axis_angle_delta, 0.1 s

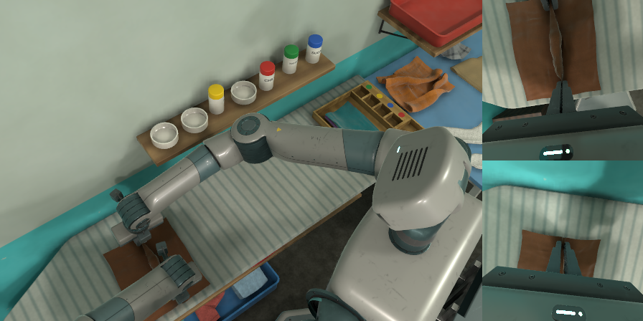R 655 143 24, 20 -6 -98, -30 -95 0, 9. L 470 202 24, 20 -7 -98, -30 -95 0, 2. Base. Camera 69 460 1312, 34 -46 -82, -79 -61 2

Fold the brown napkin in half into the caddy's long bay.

right position: 0.0 -0.1 2.6; rotation: -0.25 0.31 -0.92 0.1; gripper: 0.4
left position: -0.1 0.0 2.5; rotation: 0.67 -0.74 0.01 0.2; gripper: 0.5
base: 0.0 0.0 0.0
